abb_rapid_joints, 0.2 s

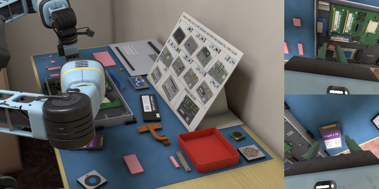R joints 132 49 -102 129 -87 83 -83, 400 -188 47, 0 0 -100, -30 -96 0, 82. L joints 128 45 -91 125 -91 88 75, 435 166 76, 11 -3 -99, -9 -100 2, 29. Torso joints 342. Base. Camera 229 -1154 734, 29 82 -50, 94 -33 1
T_ROB_R: MoveAbsJ [132.4,48.7,-101.7,128.9,-86.7,82.9,-83.5], vmax, fine, tool0;
T_ROB_R: g_MoveTo 82.3;
T_ROB_L: MoveAbsJ [127.6,45.4,-90.8,125.3,-90.6,87.9,74.9], vmax, fine, tool0;
T_ROB_L: g_MoveTo 29.4;
Set_torso [342.2];
Set_base [0.0,0.0,0.0];

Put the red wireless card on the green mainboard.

T_ROB_R: MoveAbsJ [132.9,48.4,-102.5,128.9,-86.7,82.3,-83.3], vmax, fine, tool0;
T_ROB_L: MoveAbsJ [127.2,33.6,-91.1,115.6,-87.6,88.7,79.9], vmax, fine, tool0;
T_ROB_L: g_MoveTo 25.8;
Set_torso [343.1];
